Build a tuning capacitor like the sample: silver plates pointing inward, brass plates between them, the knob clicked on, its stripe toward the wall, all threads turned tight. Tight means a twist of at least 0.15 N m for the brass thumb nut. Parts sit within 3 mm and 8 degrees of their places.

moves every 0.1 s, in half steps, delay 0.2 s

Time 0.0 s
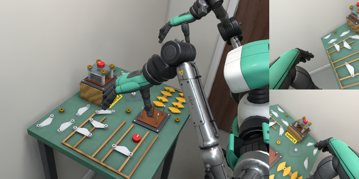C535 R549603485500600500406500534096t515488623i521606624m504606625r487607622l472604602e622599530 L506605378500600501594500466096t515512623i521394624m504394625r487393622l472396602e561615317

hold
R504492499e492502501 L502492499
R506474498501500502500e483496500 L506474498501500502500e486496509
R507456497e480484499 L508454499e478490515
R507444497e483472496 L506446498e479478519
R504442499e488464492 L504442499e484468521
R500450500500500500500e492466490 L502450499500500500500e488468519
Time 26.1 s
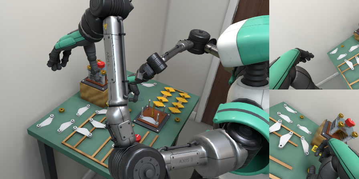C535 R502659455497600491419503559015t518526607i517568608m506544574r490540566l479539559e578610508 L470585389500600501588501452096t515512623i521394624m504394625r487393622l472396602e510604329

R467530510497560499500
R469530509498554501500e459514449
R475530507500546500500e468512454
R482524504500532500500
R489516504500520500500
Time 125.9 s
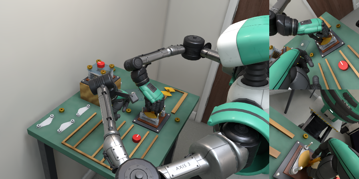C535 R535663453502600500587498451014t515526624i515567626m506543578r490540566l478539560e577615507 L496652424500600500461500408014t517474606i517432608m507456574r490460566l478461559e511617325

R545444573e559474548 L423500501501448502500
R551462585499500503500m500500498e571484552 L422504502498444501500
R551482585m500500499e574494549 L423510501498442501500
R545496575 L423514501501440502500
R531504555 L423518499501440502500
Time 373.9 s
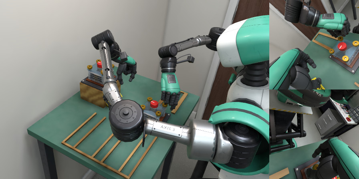C535 R551659458500600500518500402016t518526624i515569626m506543574r490540566l479539559e611612527 L502637462500600500421500438016t514475624i516431626m506457574r490460566l479461560e505616376

R448500492t497498500
R445498491e453492483
R470500466e462490484
R502500442e472492487
R531500456
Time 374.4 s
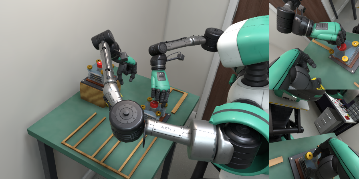C535 R541659455501600500518500402018t515524625i515570626m506543574r490540566l479539559e601611524 L502637462500600500421500438016t514475624i516431626m506457574r490460566l479461560e505616375

R546500491
R552498508
R554500512t507503500
R534500534t511509500
R502498557t508510499
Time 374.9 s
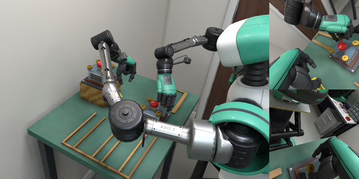C535 R550659452500600500518500402024t511517625i515569626m506543574r490540566l479539559e607611526 L502638462500600500421500438016t514475624i516431626m506457574r490460566l479461560e505616375

R472498540t502502500e500498500
R456500508t499499500e467494491
R448500492e452494486
R447500490t498499500
R470500466
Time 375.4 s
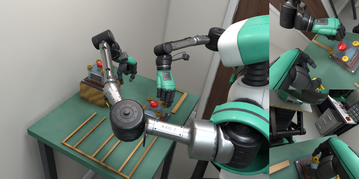C535 R545659458500600500518500402020t516525624i515575626m506543574r490540566l479539559e606611525 L502637462500600500421500438016t514475624i516431626m506457574r490460566l479461560e505616376

R502500442
R529498457
R546498491
R552500508
R554502512t507502500e546494515
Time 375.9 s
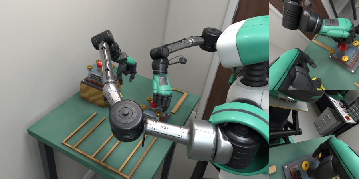C535 R545659450499600500518501402019t509522624i515569626m506543574r490540566l479539559e602611524 L502637462500600500421500438016t514475624i516431626m506457574r490460566l479461560e505616376

R535500536t512508500
R504498556t508510499
R474500540t501503500
R456500508t498500500
R448500492
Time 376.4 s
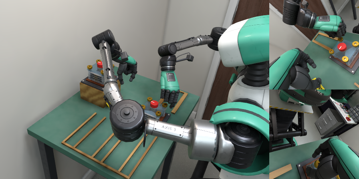C535 R550659459500600500518500402016t517526624i515569626m506543574r490540566l479539559e611611527 L503637462500600500421500438016t514475624i516431626m506457574r490460566l479461560e505616375

R445498489
R470500466
R502500442e472492489
R529500459e503492501
R546498491e533496513
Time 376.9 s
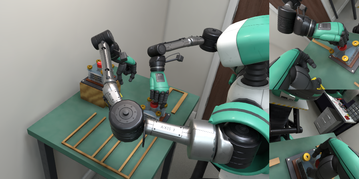C535 R541659451500600500518500402017t515525624i515569626m506543574r490540566l479539559e600611523 L502638462500600500421500438016t514475624i516431626m506457574r490460566l479461560e505616376

R552498508
R555500505t507502501
R540500500t512508500
Rt509511499
Rt502503500
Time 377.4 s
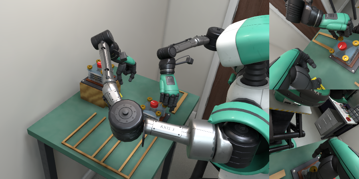C535 R552659451500600500518500402020t515522625i515569626m506543574r490540566l479539559e608611526 L502637462500600500421500438016t514475624i516431626m506457574r490460566l479461560e505616376

R500500500t499500500
R500500506t497499500
R494500536t498499500
R486498561
R472498540
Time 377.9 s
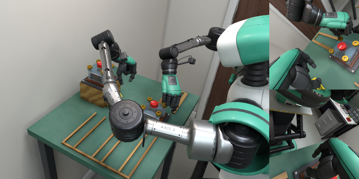C535 R552659453500600500518500402017t515525624i515569626m506543574r490540566l479539559e610611527 L502637462500600500421500438016t514475624i516431626m506457574r490460566l479461560e505616375

R457500505
R447500490e452494486
R445500489e456490485
R470502466
R502500442
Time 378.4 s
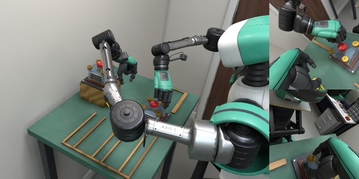C535 R542659457500600500518500402018t515524625i515572626m506543574r490540566l479539559e603611524 L502637462500600500421500438016t514475624i516431626m506457574r490460566l479461560e505616375

R531498458
R546498491
R552498508
R554500512t508502500
R535500536t513507500e546500515
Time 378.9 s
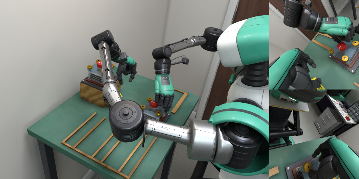C535 R547659451499600500518500402023t505518624i515569626m506543574r490540566l479539559e605611525 L502637462500600500421500438016t514475624i516431626m506457574r490460566l479461560e505616375

R507500557t511510499e536498510
R474500540t502503500
R455500506t499500500
R448500492t497499500
R443498489i498501500
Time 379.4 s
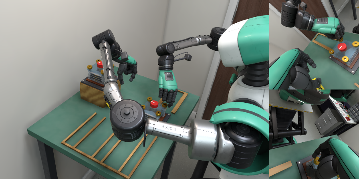C535 R548660458501600500519499402016t517525624i517569626m506543574r490540566l479539559e608611526 L502637462500600500421500438016t514475624i516431626m506457574r490460566l479461560e505616375

R459500466i497495499
R497502441i499495499
R529498459e503494501
R548496492i500499500e530492510
R554498507e548498518
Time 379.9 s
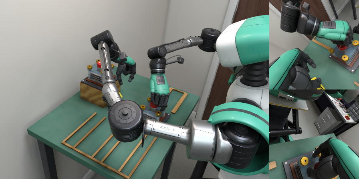C535 R543660450500600500518500402017t515524624i514569625m506543574r490540566l479539559e600611523 L502638462500600500421500438016t514475624i516431626m506457574r490460566l479461560e505616375

R554500512t507502501e549500518
R534502534t515506501
R508498555t516510500
R476498539t504504500
R458500507t499500500
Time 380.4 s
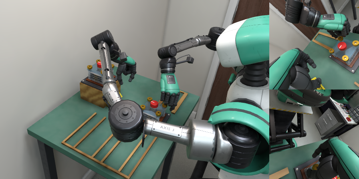C535 R551659457500600500518500402017t517524624i515569626m506543574r490540566l479539559e611611527 L502637462500600500421500438016t514475624i516431626m506457574r490460566l479461560e505616376

R448502492t497499500
R445498489
R467500468e463492486
R500500444e472490487
R530500461e505494502
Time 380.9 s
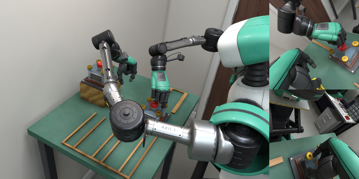C535 R541660455501600500518500402017t516525624i515570626m506543574r490540566l479539559e601611524 L502637462500600500421500438016t514475624i516431626m506457574r490460566l479461560e505616375

R547498493501498502500
R554500512500486500500
R554500518499472498500
R532500539499464498500t514505501
R495498555500464500500t511509500
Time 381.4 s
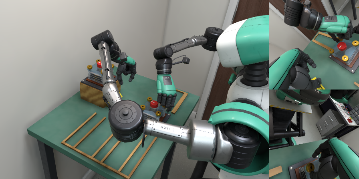C535 R550660452500600500528500404024t508517624i515569626m506543574r490540566l479539559e605611525 L502638462500600500421500438016t514475624i516431626m506457574r490460566l479461560e505616375

R465500532500464500500t502503500e458498484
R453500494502464499500t498500500
R451500471502462499500
R456498469500464500500
R494500483497464499500i500494499
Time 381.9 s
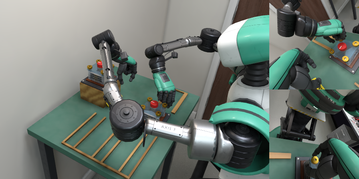C535 R544660456500600500558500418019t516525625i515574626m506543574r490540566l479539559e594612520 L502637462500600500421500438016t514475624i516431626m506457574r490460566l479461560e505616376

R533500498495466498500i500498500
R538500505497478497500
hold
hold
hold
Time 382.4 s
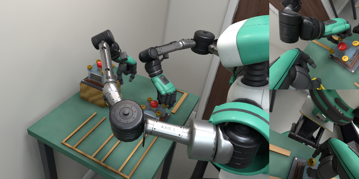C535 R547660455502600498575497434017t515525625i515569626m506543574r490540566l479539559e589613518 L502637462500600500421500438016t514475624i516431626m506457574r490460566l479461560e505616376

hold
hold
Rt499499500
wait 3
Rt500505500i501493500
hold
Rt500505500i501493500
Rt500505500i500493500
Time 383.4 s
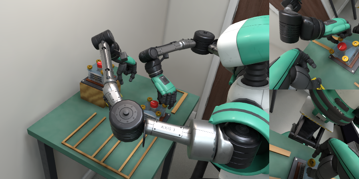C535 R546660455502600498575497434014t515526625i515566626m506543574r490540566l479539559e589613517 L502637462500600500421500438016t514475624i516431626m506457574r490460566l479461560e505616376

Rt500504499i500494498
Rt501516495i502483494m500500498r500500498l500500499
R498502501t503527489i505473487m500500497r500500497l501500497
Rt504532487i506469485e500494500
R500500500500512500500i506468485m500500497r500500497l501501497
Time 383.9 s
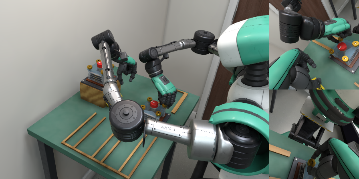C535 R546660455503600498575497434009t515529624i515562626m506544573r490540565l478539559e589613517 L502637462500600500421500438016t514475624i516431626m506457574r490460566l479461560e505616376

R500500500500534500500m500500497r500500497l501501498
R500498500498552501500m500500497l500500498
R500498500498558501500i505469485m500500497r500500497l500500498e550496526
R500498500500560500500
R498498501500560500500t509531487m500500497r500501497l500501498
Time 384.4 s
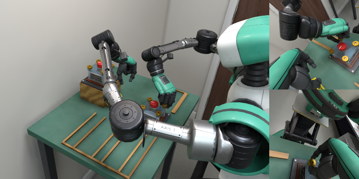C535 R547660455502600497551497414007t511530624i517561626m506544568r490540560l479540554e597613522 L502637462500600500421500438016t514475624i516431626m506457574r490460566l479461560e505616376

R498498501498552501500
R498498501498538501500m500500497l500501498
R500498500500526500500m500500497r499501498
R500498500500520500500e519492506
R501498502500520500500
